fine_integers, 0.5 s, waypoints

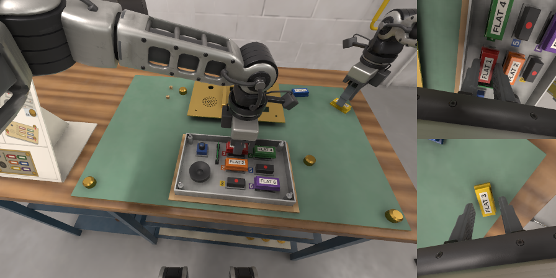R 565 -415 47, 0 0 -100, 60 -80 0, 38. L 386 -71 59, 0 0 -100, -99 10 0, 21. Base. Head 0 53. Camera 114 0 448, 60 0 -80, 0 -100 0
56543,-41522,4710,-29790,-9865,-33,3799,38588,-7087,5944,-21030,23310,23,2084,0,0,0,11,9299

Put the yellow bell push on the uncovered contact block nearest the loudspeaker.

56575,-41447,3174,-29865,-9894,8,0,38610,-7083,5115,-21028,23310,22,0,-2,-1,5,16,9297
